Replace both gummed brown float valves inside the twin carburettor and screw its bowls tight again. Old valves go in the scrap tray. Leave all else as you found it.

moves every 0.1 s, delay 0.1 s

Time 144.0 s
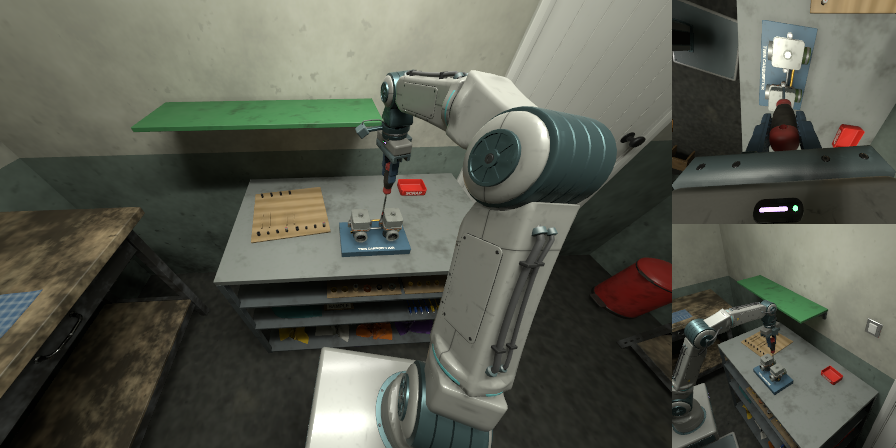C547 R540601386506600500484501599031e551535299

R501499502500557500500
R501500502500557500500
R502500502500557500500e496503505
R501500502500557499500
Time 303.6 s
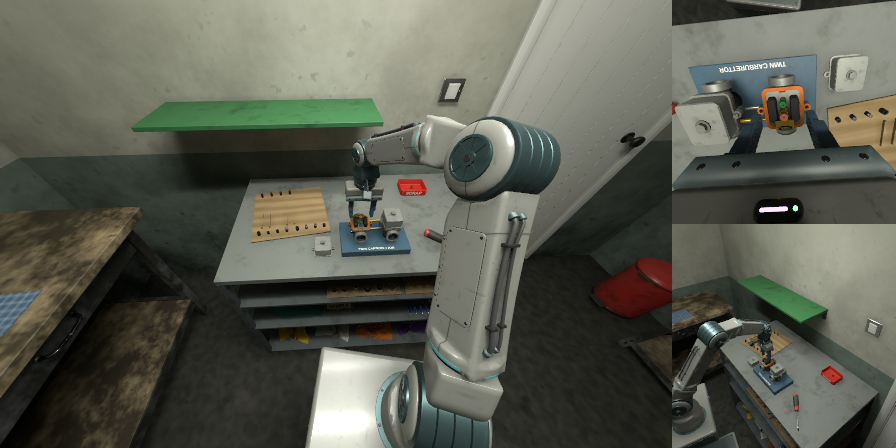C547 R522638384500600500400500496058e552542310

R500513499
R500513500
R500512500
R501510500
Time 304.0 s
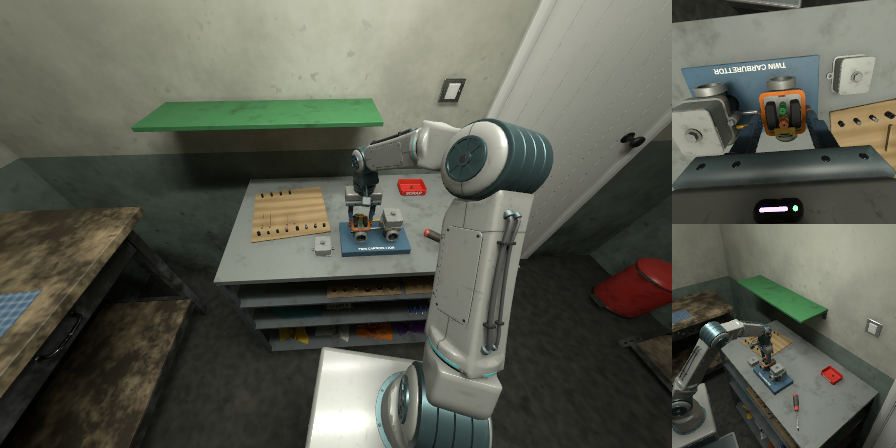C547 R522643384500600500400500496058e552543311

hold
R500502500
hold
R500500500499500500497
hold
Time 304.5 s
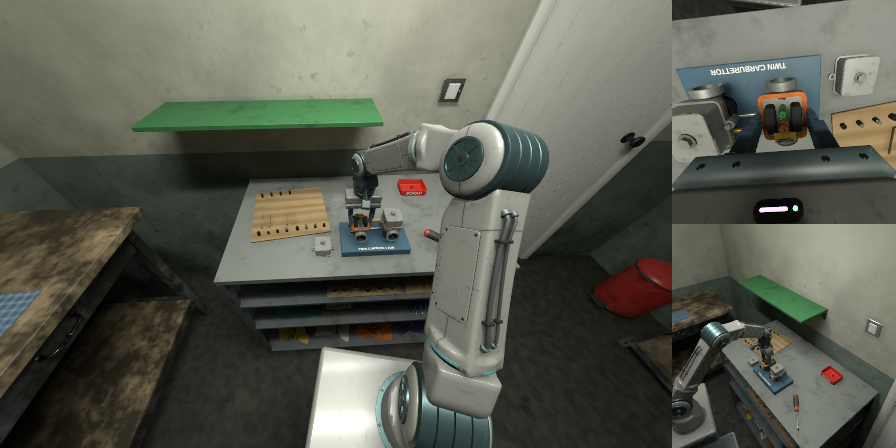C547 R522645384500600500400500496058e552544312

R500500500500500500497
hold
R500500500500500500497
hold
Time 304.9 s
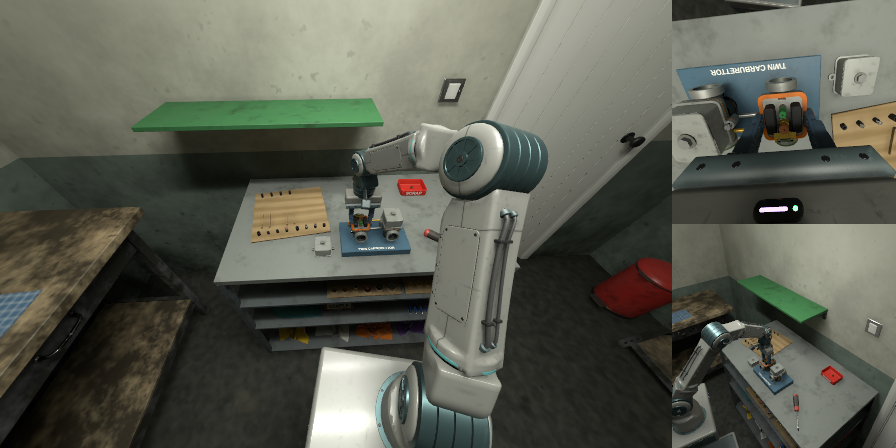C547 R522645384500600499400500496053e552544313

R500500500500500500497
hold
R500499500500500500497
hold
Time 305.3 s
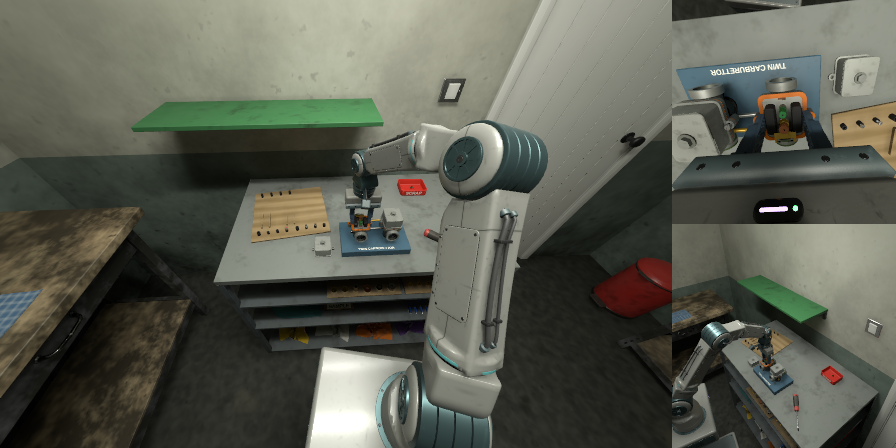C547 R522645384500600499400500496046e552544313

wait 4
R500496499
R500491499
R500483500
R501477500
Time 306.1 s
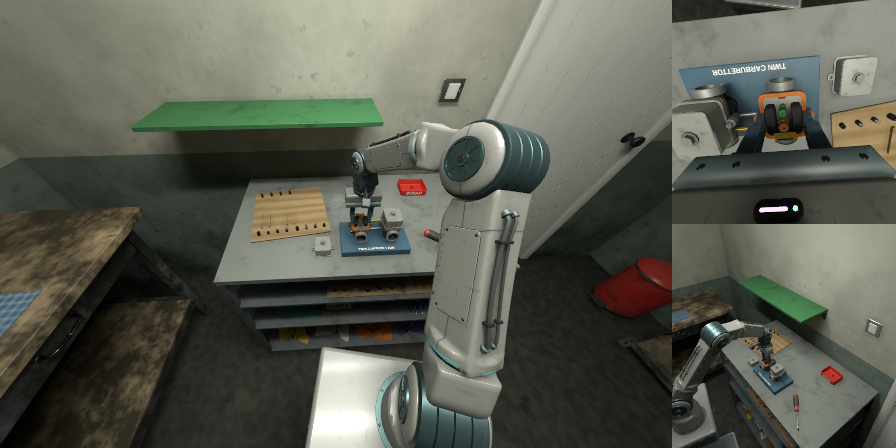C547 R522643384500600499400500496046e551543312

R501478500
R501482500
R504480500
R512476497
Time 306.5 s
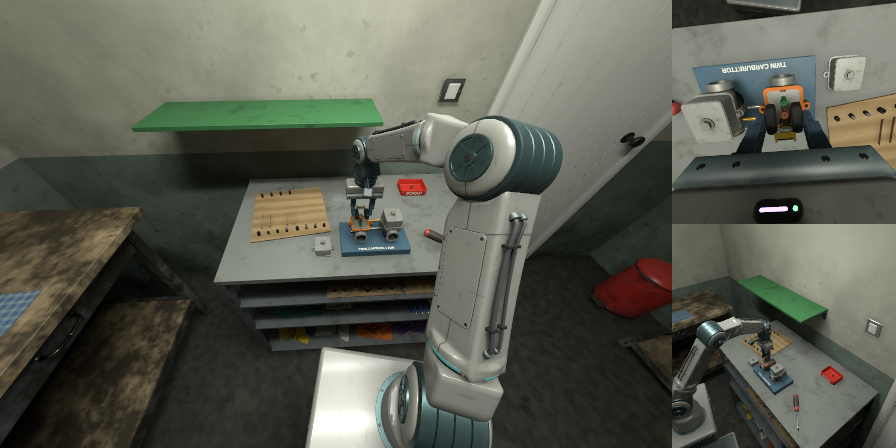C547 R523635384500600499400500496046e551541308

R531481494
R549491491
R558498489
R560499489
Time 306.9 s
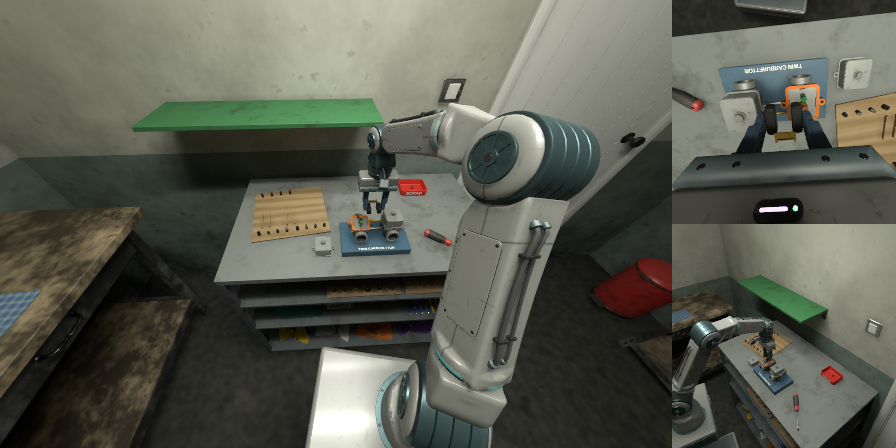C547 R535627382500600499400500496046e555537302

R559500489e520496486
R560500489
R560501488
R559503489
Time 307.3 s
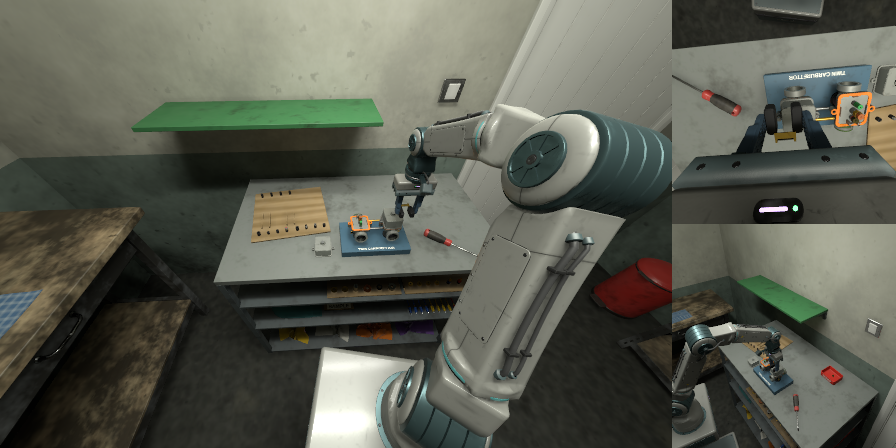C547 R563627376500600499400499496046e564535294

R554514490
R547528492
R530544495
R514555498
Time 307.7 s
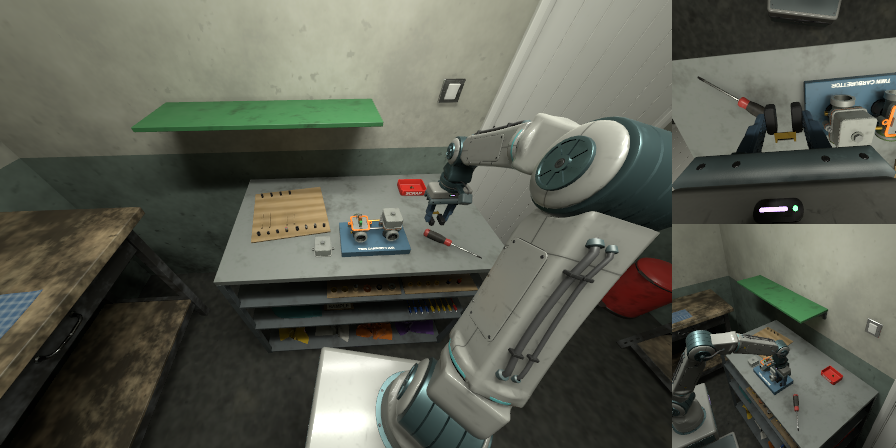C547 R583634372499600499400499496046e570537294

R503560499e517520522
R500558499
R500548499
R499535500
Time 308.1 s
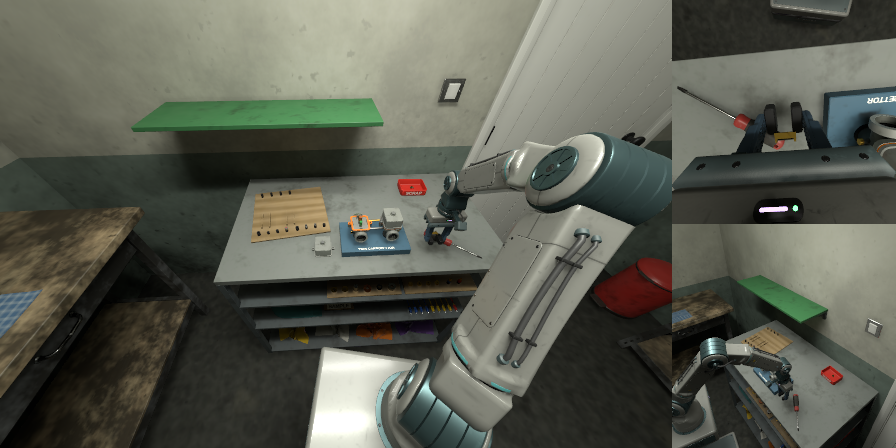C547 R587658371500600499400500496046e578545302

R499519500500500500500
hold
hold
hold
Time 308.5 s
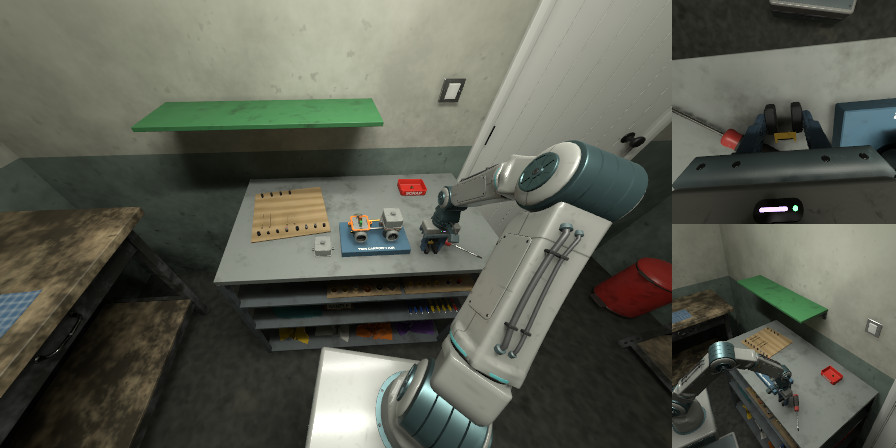C547 R587668371500600499400500496046e580549307

hold
hold
R500502501
R500504501
R500505501
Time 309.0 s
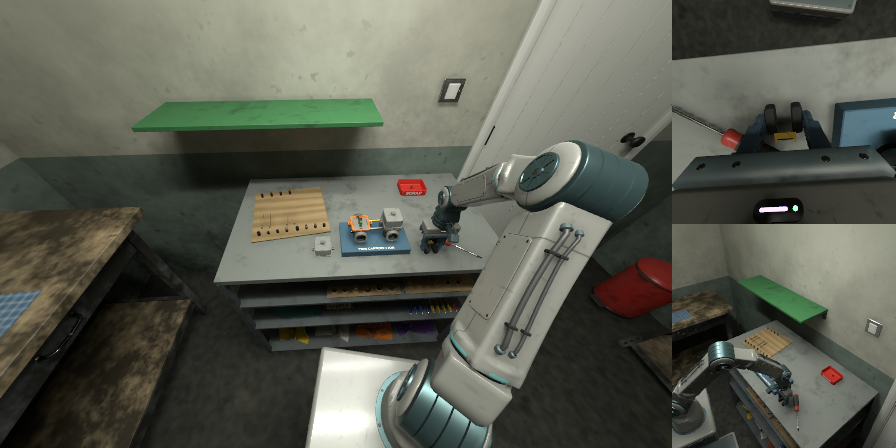C547 R587668371500600499400500496046e580549307

R500505500
R500505500
R500504500500500500511
hold
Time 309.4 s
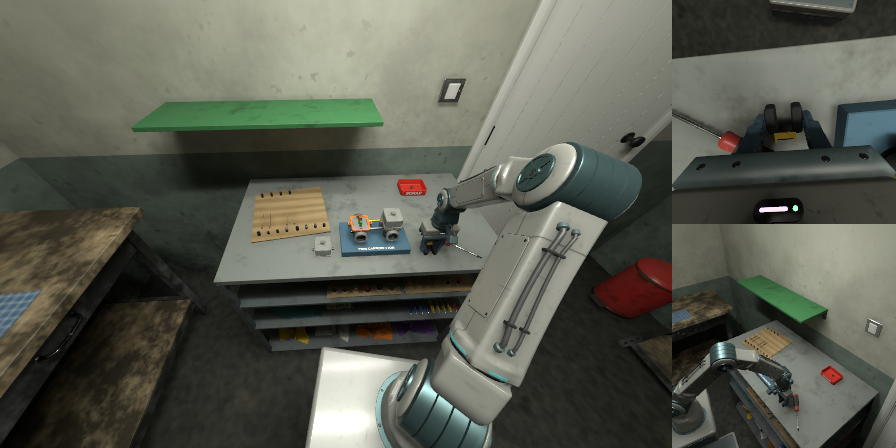C547 R587670371500600499400500496046e580550308

hold
hold
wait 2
R500492500
R500482500
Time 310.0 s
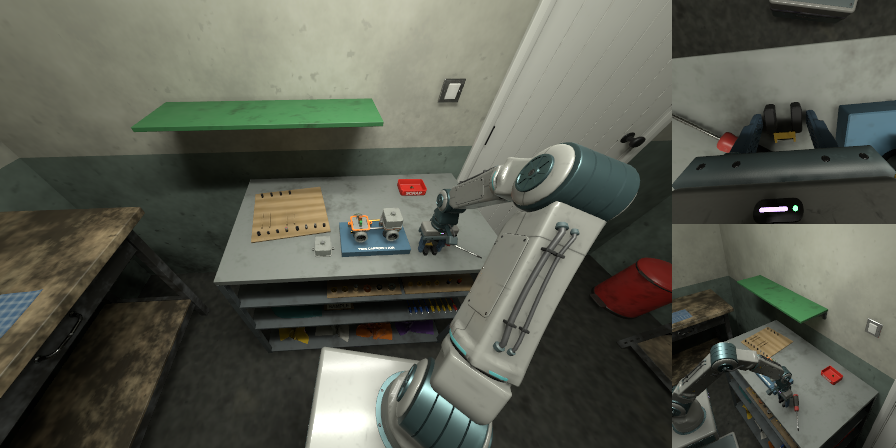C547 R587670371500600499400500496057e580551308

R500469500
R499460500
R498449500
R493443501501500500497
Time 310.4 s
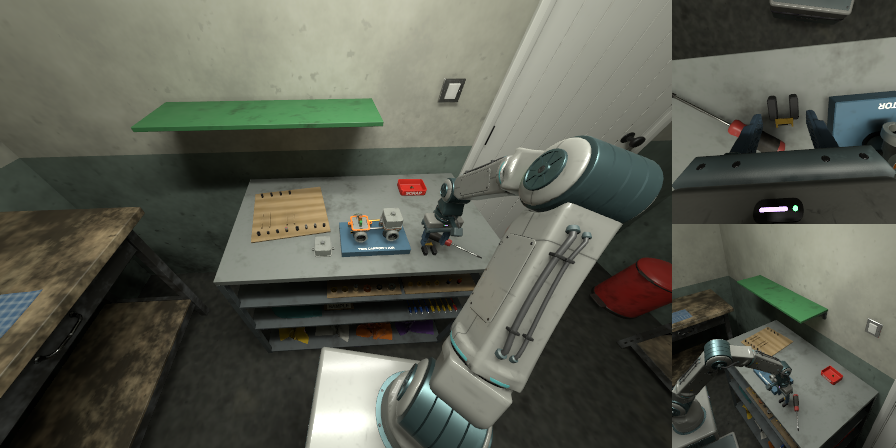C547 R586658371500600499400500496057e577545303

R478447506505500500500
R462458511509500501497
R449474515512500501500e478485483
R442487517514500501497
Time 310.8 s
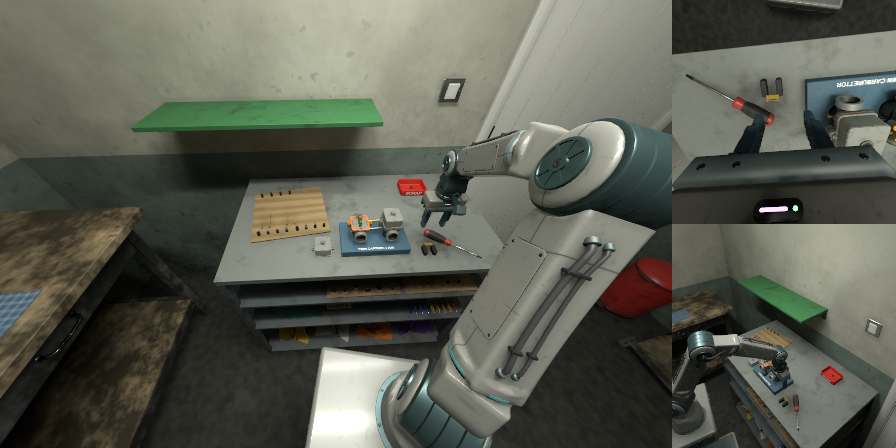C547 R578637374499600506400500496051e569536293

R439493517514500501500
R438493517514500501497
R438493517515500501500
R439493517515500500497
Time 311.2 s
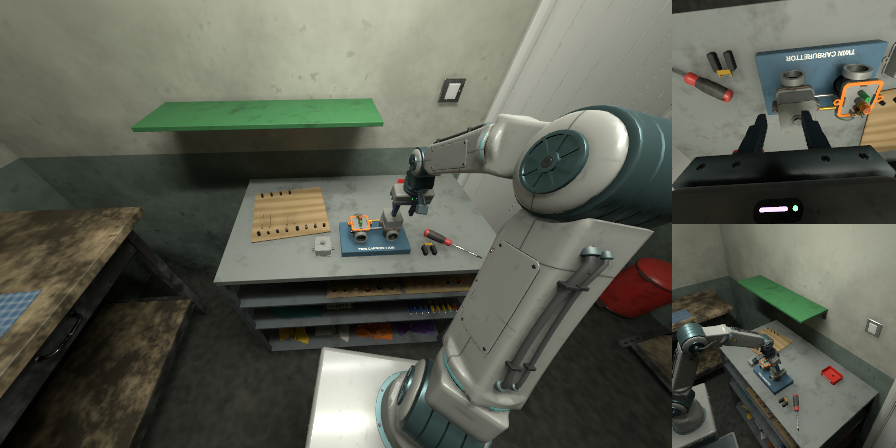C547 R552632381499597526400500496045e559532289

R440496517515500501500
R444501516515499501497
R462512511510499501500
R481520504503500500497
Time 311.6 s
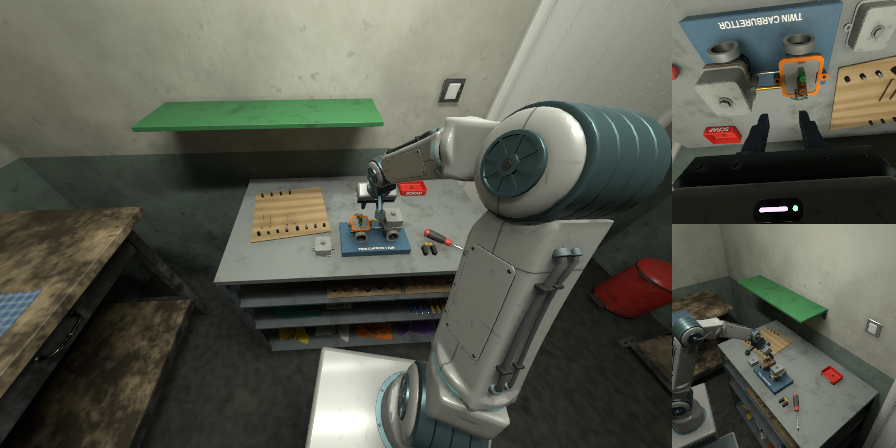C547 R527631389498588547400500496039e547531290

R495516502
R499506500500500500497
R501500499
R501499500500500500497
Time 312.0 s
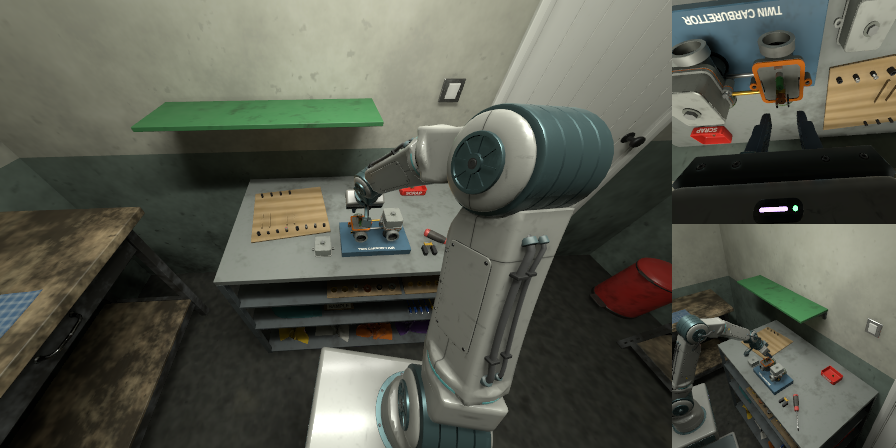C547 R522637390498587549400500496033e544532294

R501500500
R500500500500500500497
hold
R500500500500500500497
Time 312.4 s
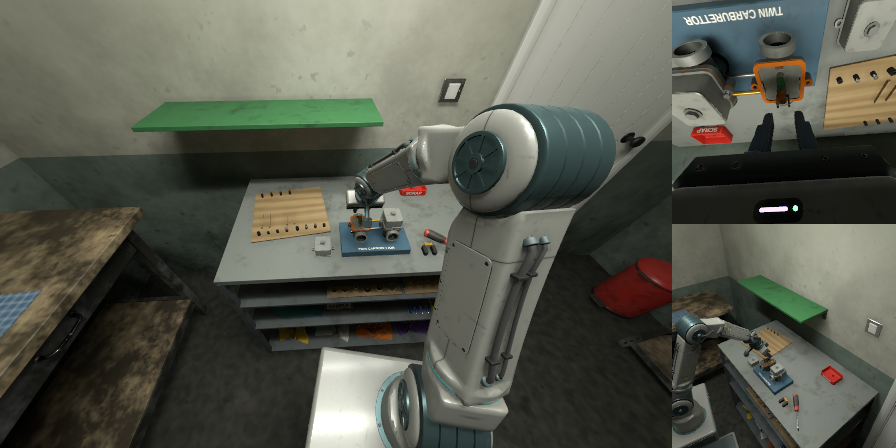C547 R522636390498587549400500496027e544532294

hold
R500500500500500500492
R500502500
R501506500
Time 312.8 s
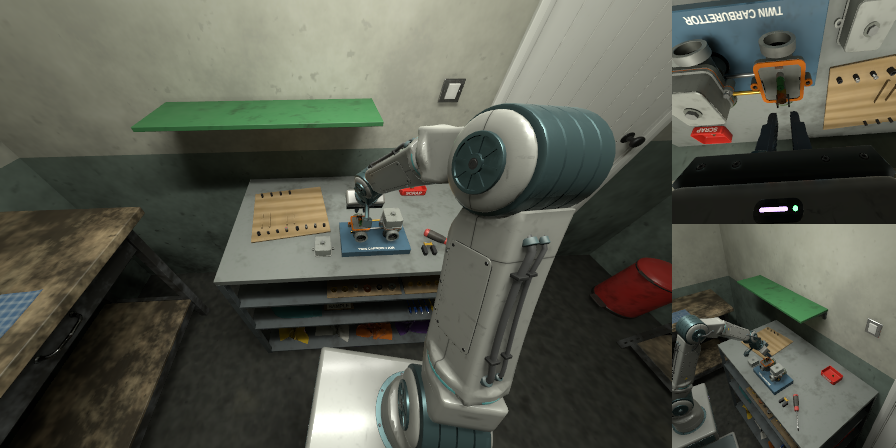C547 R522636390498587549400500496016e544532294

R501509500
R500510500
R500508500
R500507500
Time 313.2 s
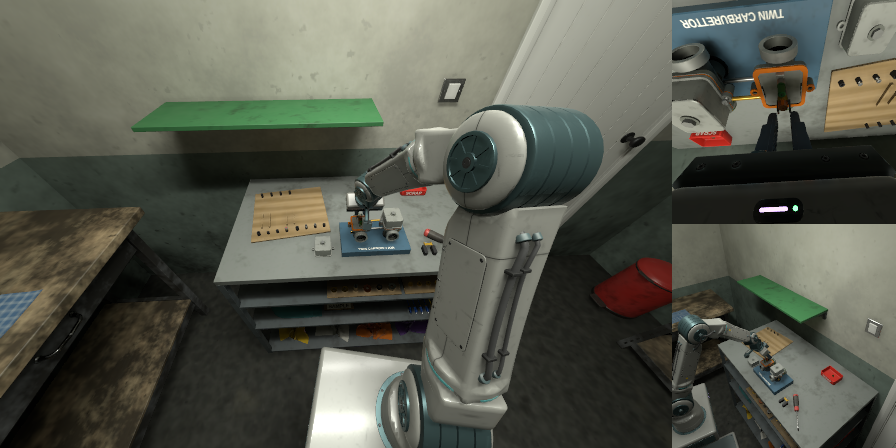C547 R522640390498587549400500496016e543533295

R500505500
hold
hold
R500500500500500501484
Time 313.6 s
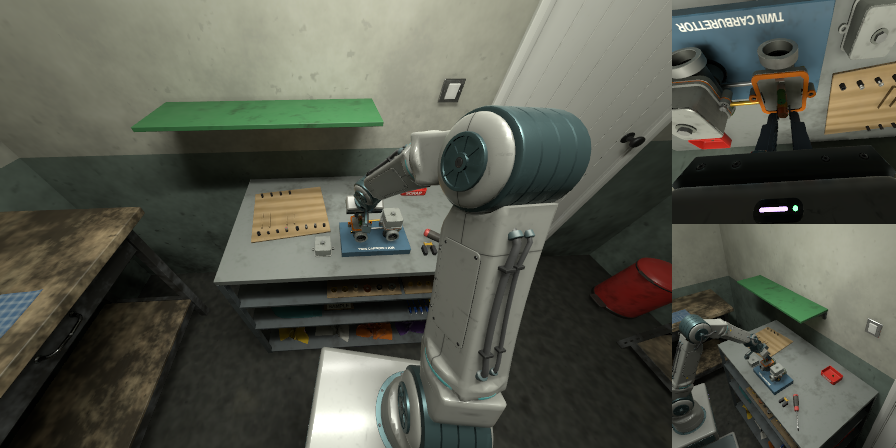C547 R522642390498587549400500496016e542533297

hold
hold
hold
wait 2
R501496500
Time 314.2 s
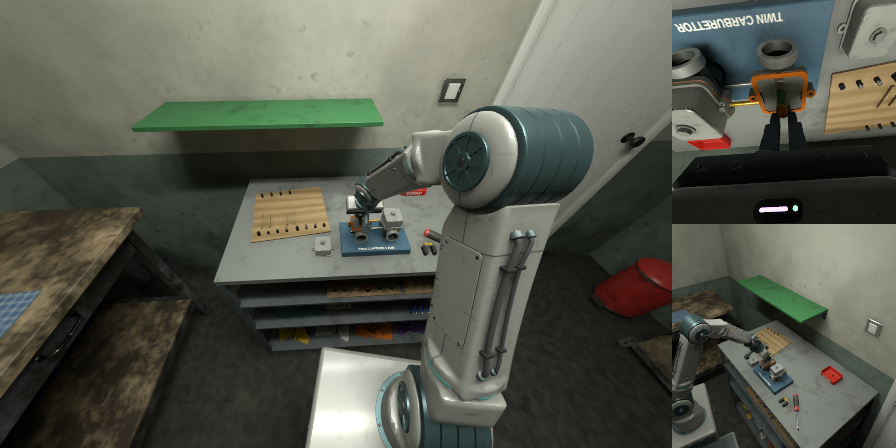C547 R522642390497587549400499496010e543533297

R500491500
R500483500
R501477501
R509477510501501500500
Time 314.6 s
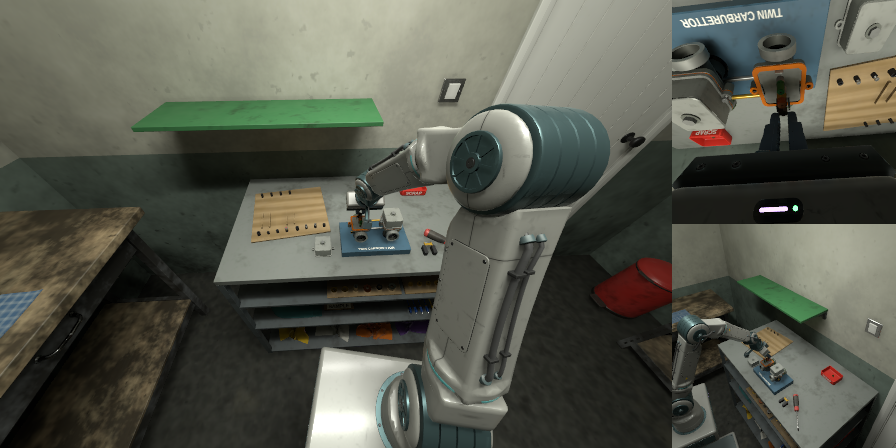C547 R522635390497587549400499496010e544532293

R518482520501502500500
R529494534502503500500
R538506543502505500500
R542512548503505499500e518521535
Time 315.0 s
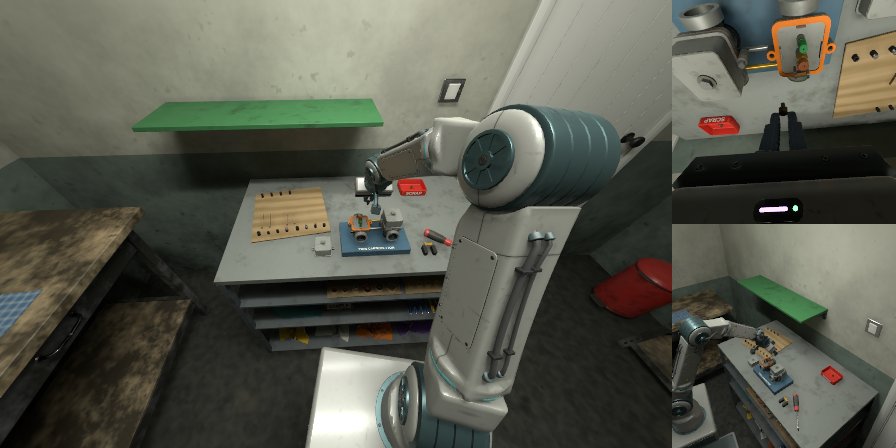C547 R532631401499586551400499499010e548533296

R542512548503505499500
R542511547503505500500
R542511547503505500500
R541511548503505500500
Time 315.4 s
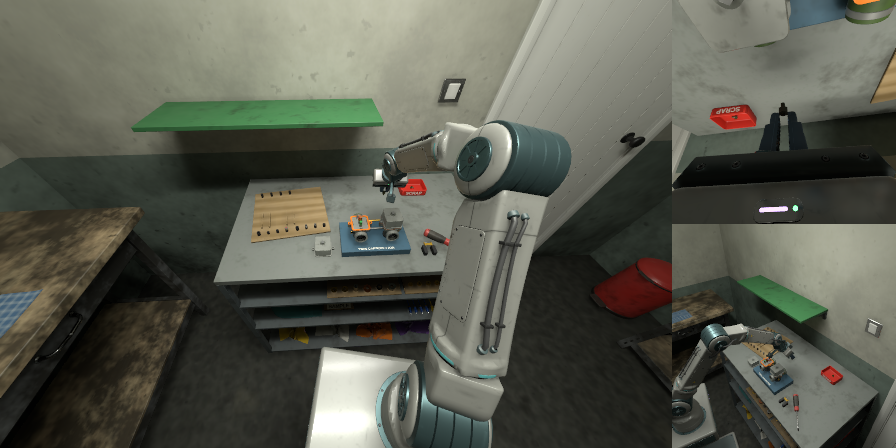C547 R552637423504584554400500508010e558546314

R541511547503505499500
R541512547504505499500
R542512548504505499500
R542511548503505500500
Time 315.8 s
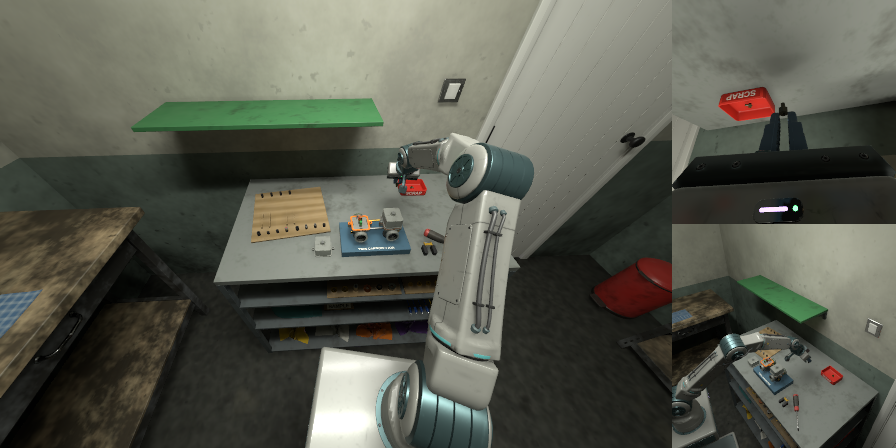C547 R569643443509582557401500515010e565562328

R541511547503505500500
R535512541503505499500
R529512535503504499500
R524513529503503500500
